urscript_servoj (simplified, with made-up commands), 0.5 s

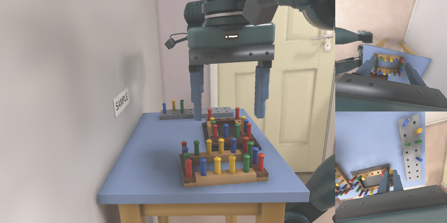R joints 106 47 -114 112 -84 75 -118, 423 -194 853, 0 0 -100, 0 -100 0, 11. L joints 103 46 -102 117 -83 84 -21, 399 168 891, 0 1 -100, 100 0 0, 80. Torso joints 306. Base. Camera 456 524 1001, 9 -95 -29, -99 -7 -7
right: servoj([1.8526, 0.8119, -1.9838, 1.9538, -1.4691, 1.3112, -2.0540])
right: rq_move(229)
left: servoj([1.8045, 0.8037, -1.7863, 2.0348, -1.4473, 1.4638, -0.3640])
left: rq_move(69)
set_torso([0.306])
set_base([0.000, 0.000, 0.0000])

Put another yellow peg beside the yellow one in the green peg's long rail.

right: servoj([1.7992, 0.5745, -1.9715, 1.9683, -1.4957, 1.2432, -1.8009])
right: rq_move(255)
left: servoj([1.8065, 0.8034, -1.7848, 2.0342, -1.4447, 1.4657, -0.3643])
set_torso([0.305])
